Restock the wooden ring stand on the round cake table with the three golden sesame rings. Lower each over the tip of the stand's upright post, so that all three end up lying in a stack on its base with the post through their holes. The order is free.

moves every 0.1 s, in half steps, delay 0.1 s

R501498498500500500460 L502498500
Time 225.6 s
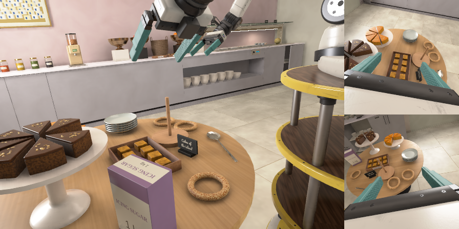C518 R531514529428554457450502586110e618412512 L489507389451563560583512554110e578397355

R496514491500502500460
R489536480500504500460
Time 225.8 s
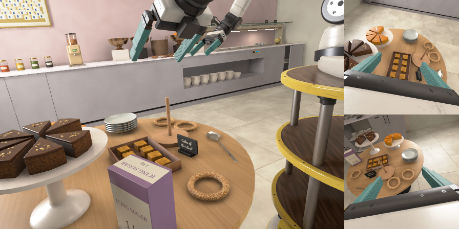C518 R531515529428554457450502587110e618412512 L489507389451563560583512554110e578397355

R480558468502508500500
R474572461502510500460 L501500498
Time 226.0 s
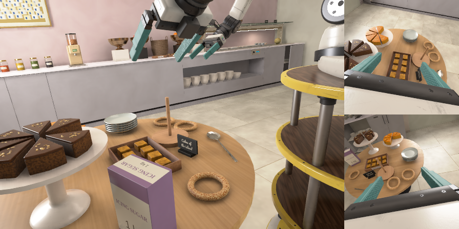C518 R528522525426554459453502588085e615415514 L489507389451563560583512554110e578397355

R473580457501510498460
R473580457501510498466
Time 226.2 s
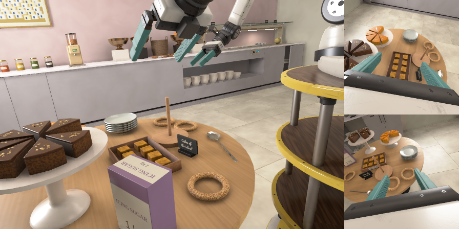C518 R526529521426555462455502589070e614417515 L489507388451563560583512554110e578397355

R473580457501512498500
R473580455502512500500
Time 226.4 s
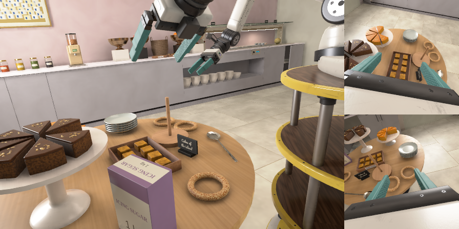C518 R522538517425555465459502591069e610421517 L489507388451563560583512554110e578397355

R473580455504510499500 L502498500
R473580457501510498500
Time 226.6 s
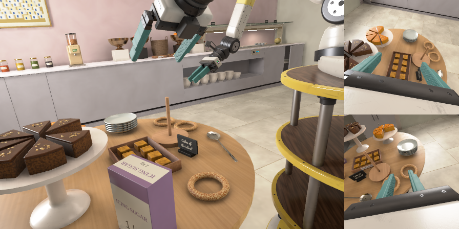C518 R518549511423556469463501593036e605430521 L489507388451563560583512554110e578397355

R473580457501512498500
R473580457501512498500
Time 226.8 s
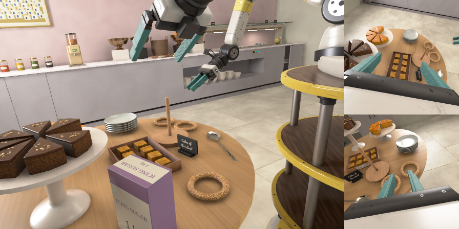C518 R516556507423557471466501594036e602433522 L489507388451563560583512554110e578397355

R473580457502510500500
R474578459502510500500
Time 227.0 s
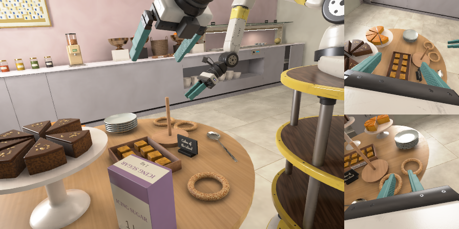C518 R513565503422558475470501595036e596441522 L489507389451563560583512554110e578397355

R477568464502510500500
R483554471501508498500
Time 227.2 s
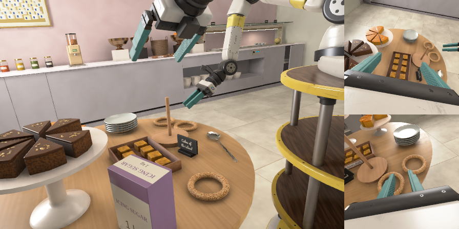C518 R510574498421558478473501596036e590448521 L489507389451563560583512554110e578397355

R490532482502506500500
R496510493
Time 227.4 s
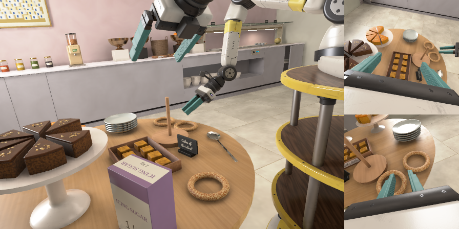C518 R508579495421558480476500597036e585454519 L489507389451563560583512554110e578397355

hold
hold
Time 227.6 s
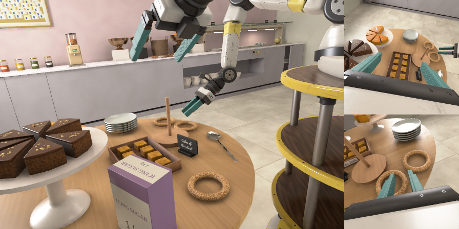C518 R508580495421558481477500597036e583455518 L489507388451563560583512554110e578397355

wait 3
R502496500
hold
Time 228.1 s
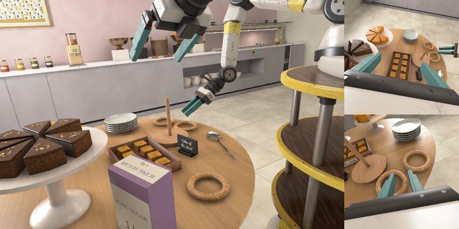C518 R508580495421558481477500597036e583455518 L489507388451563560583512554110e578397355

hold
R500502498
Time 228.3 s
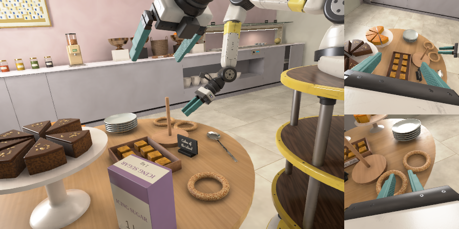C518 R508579495421558481477500597036e583455518 L489507388451563560583512554110e578397355

R489514498
R481526496
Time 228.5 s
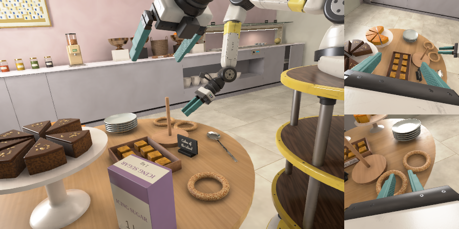C518 R508580495421558481477500597036e583455518 L489507388451563561583512554110e578397355

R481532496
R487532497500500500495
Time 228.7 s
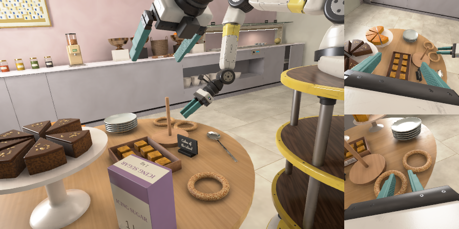C518 R505583495421558481477500597036e581458518 L489507388451563560583512554110e578397355

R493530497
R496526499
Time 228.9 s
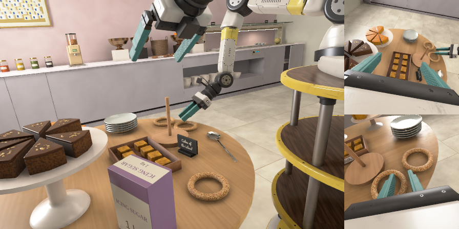C518 R504586494421558481477500597036e580462518 L489507388451563560583512554110e578397355

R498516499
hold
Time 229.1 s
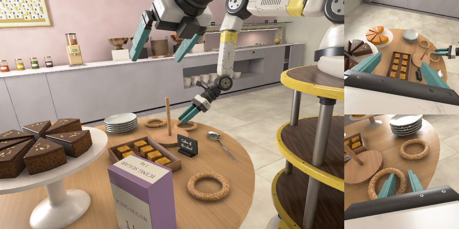C518 R503590494421558481476500597036e579465518 L489507388451563560583512554110e578397355

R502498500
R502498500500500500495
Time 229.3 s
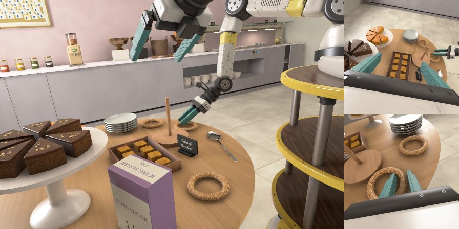C518 R503590494421558481477500597031e579466517 L489507388451563560583512554110e578397355

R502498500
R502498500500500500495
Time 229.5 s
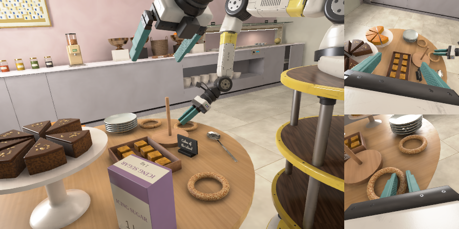C518 R503590494421558481477500597026e579466517 L489507388451563560583512554110e578397355

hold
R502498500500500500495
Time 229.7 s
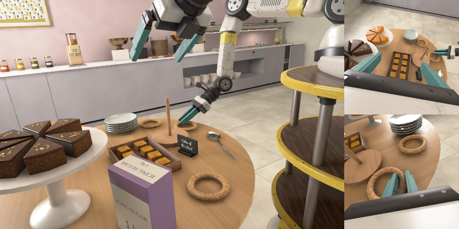C518 R503590494421558481477500597022e579466517 L489507388451563560583512554110e578397355

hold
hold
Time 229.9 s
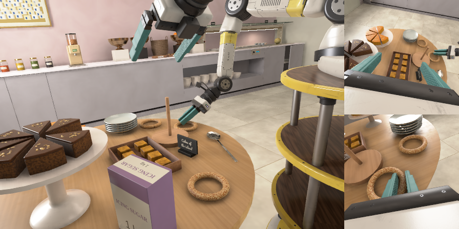C518 R503590494421558481477500597021e579466517 L489507388451563560583512554110e578397355

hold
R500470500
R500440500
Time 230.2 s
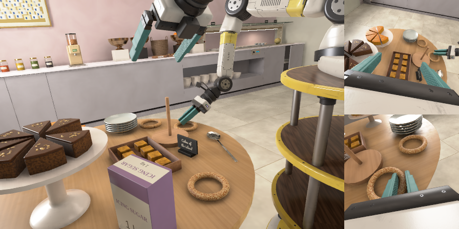C518 R503590494421559481477500597021e579466517 L489507388451563560583512554110e578397355

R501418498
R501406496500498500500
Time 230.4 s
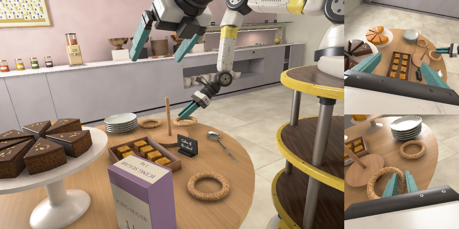C518 R503582494421558481477500597021e580460517 L489507388451563561583512554110e578397355

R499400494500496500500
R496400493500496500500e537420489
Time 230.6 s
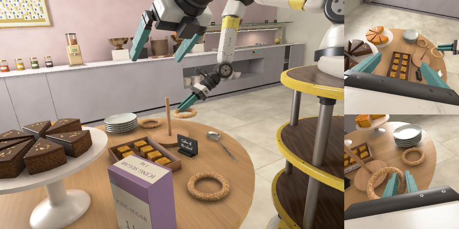C518 R503571494421559481476500597021e582450515 L489507388451563561583512554110e578397355

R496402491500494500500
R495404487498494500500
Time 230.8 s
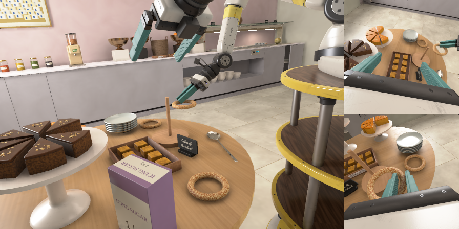C518 R502558493422559479474499596021e588436513 L489507388451563561583512554110e578397355

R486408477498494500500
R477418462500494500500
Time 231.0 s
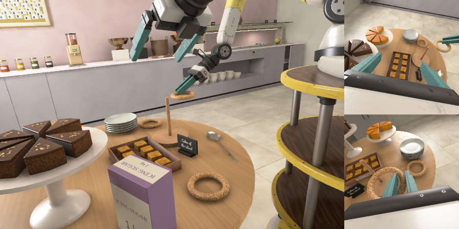C518 R501550491422559478472500596021e590432512 L489507388451563561583512554110e578397355

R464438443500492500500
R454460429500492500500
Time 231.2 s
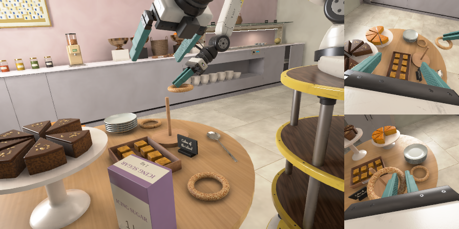C518 R498542487423559476470500595021e593426509 L489507388451563560583512554110e578397355

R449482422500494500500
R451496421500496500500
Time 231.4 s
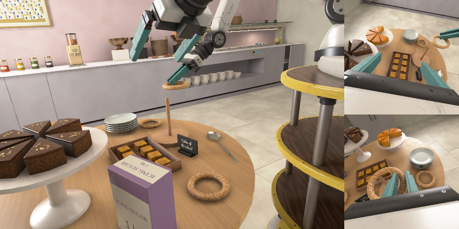C518 R492539478424559473467500594021e591423504 L489507388451563560583512554110e578397355

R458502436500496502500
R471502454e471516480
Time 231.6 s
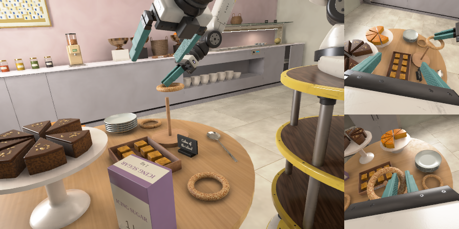C518 R487539470424559472465500594021e586424499 L489507388451563560583512554110e578397355

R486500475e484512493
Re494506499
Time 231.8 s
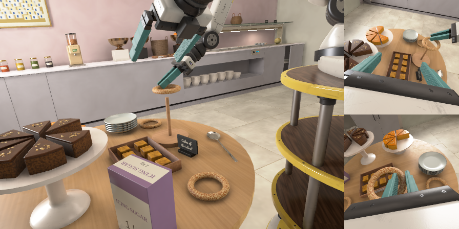C518 R484539466424559472465500594021e582425496 L489507388451563561583512554110e578397355

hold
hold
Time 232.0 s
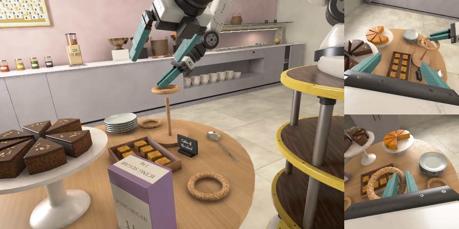C518 R484539466424559472465499594021e582425496 L489507388451563561583512554110e578397355

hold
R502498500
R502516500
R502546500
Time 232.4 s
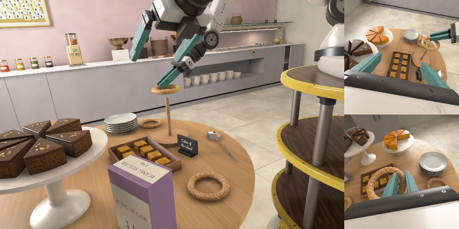C518 R484539465424559472465500594021e582425496 L489507388451563560583512554110e578397355

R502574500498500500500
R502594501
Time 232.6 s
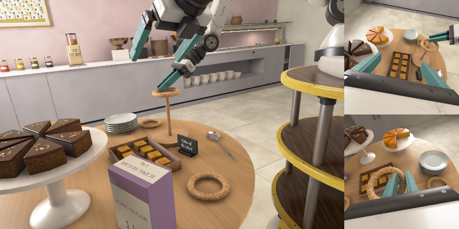C518 R484544465424559472465500594021e579428496 L489507388451563561583512554110e578397355

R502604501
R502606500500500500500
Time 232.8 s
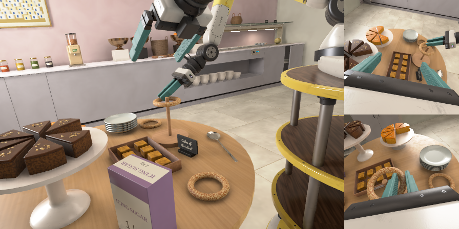C518 R484555465424559471465500594021e574436497 L489507388451563560583512554110e578397355

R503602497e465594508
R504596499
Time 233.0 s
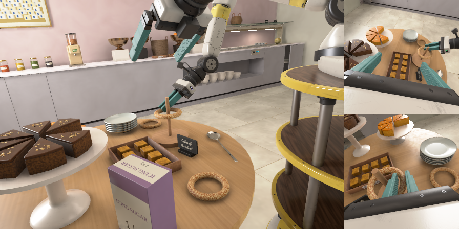C518 R484566465424559471464500593021e569446498 L489507388451563560583512554110e578397355

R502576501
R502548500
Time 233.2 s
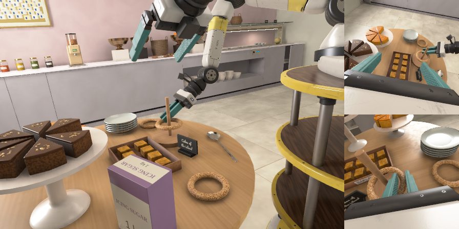C518 R484577465424559471465500593021e566456499 L489507388451563560583512554110e578397355

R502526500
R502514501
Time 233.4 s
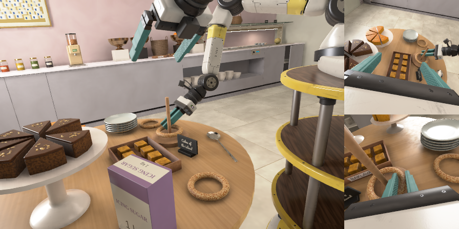C518 R484584465424559471464500593021e565462499 L489507388451563560583512554110e579397355

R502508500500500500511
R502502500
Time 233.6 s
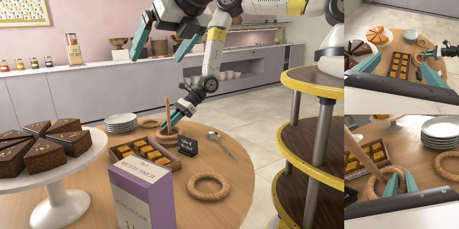C518 R484586465424559471465500594021e564463498 L489507388451563561583512554110e579397355

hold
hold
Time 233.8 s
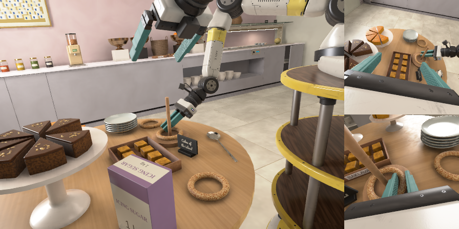C518 R484586465424558471465500594021e564464498 L489507388451563561583512554110e578397355

hold
hold
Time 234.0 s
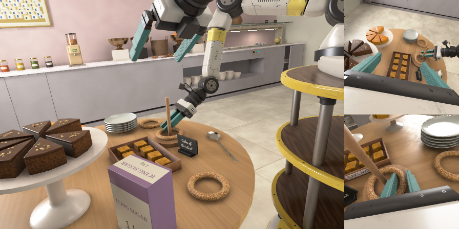C518 R484586465424559471465500594032e564464498 L489507388451563561583512554110e578397355

hold
hold
R507470503
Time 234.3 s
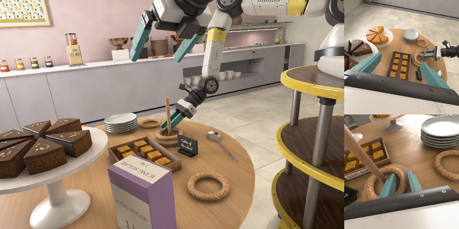C518 R484586465424559471465500594032e564464498 L489507388451563561583512554110e578397355

R511448510500500500503
R509452537500504500500
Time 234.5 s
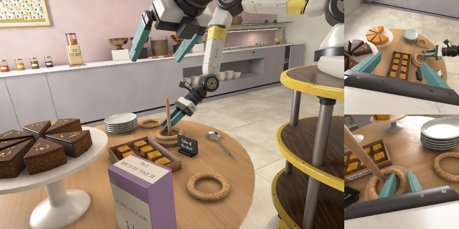C518 R484582466424558471465500594032e565461499 L489507388451563561583512554110e578397355

R507470564500510500500
R503488590500514502500
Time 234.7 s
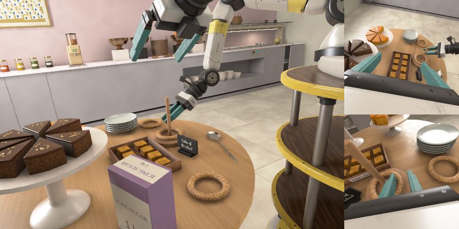C518 R485578471424559473467500594035e567456500 L489507388451563561583512554110e578397355

R500502603499516502500e527516545
R499510607499518502500e528524547
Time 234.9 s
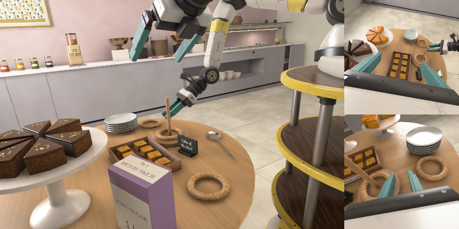C518 R485577481422558478472500596035e570455503 L489507388451563561583512554110e578397355

R501512607500518502500e526524539
R501510607500518500500
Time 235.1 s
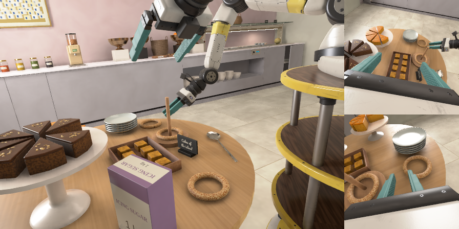C518 R485578493420558483479500598035e573457509 L489507388451563561583512554110e578397355

R500510605500518500500
R500508586500514502500
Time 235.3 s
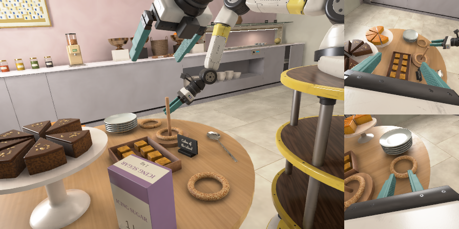C518 R485580505419558488486500599035e576459513 L489507388451563561583512554110e578397355

R501506564500510502500
R500500535
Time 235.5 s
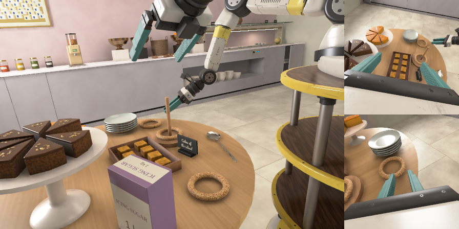C518 R485581514418557492490500599035e578462516 L489507388451563561583512554110e578397355

hold
R501498498500502500500
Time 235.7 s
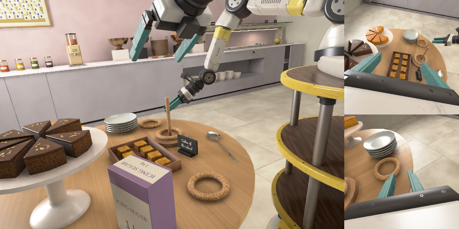C518 R485581517418557493491500600035e579463517 L489507389451563560583512554110e578397355

hold
hold
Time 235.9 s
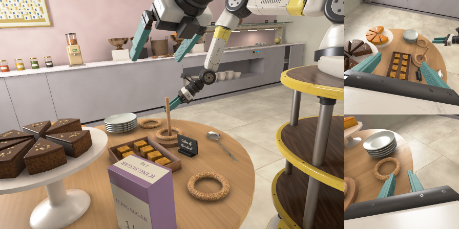C518 R485581517418557493492501600035e579463517 L489507388451563561583512554110e578397355

R470500493
R435502485
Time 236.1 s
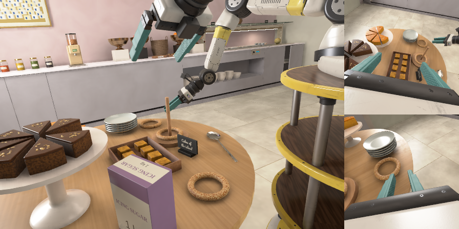C518 R484581517418557493492500600035e579463517 L489507389451563561583512554110e578397355

R415504479
R415504479
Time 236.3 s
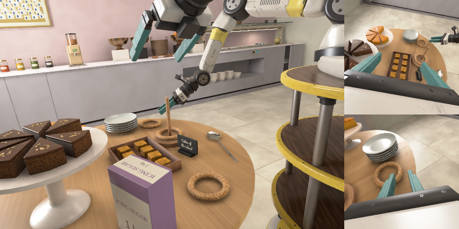C518 R475582515418557493492501600035e576465514 L489507388451563560583512554110e578397355

R435514485
R461526493502500501495
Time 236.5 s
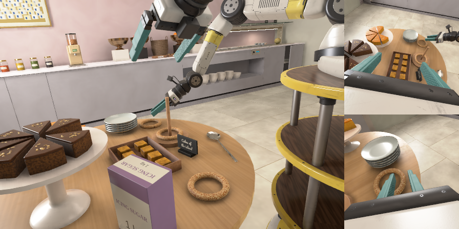C518 R466583512418557493492501600035e572470511 L489507389451563560583512554110e578397355

R483534498
R495534497
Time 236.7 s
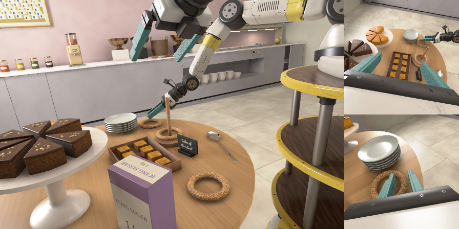C518 R462586512418557493491500600035e570475509 L489507388451563560583512554110e578397355

R500522500
R502506500
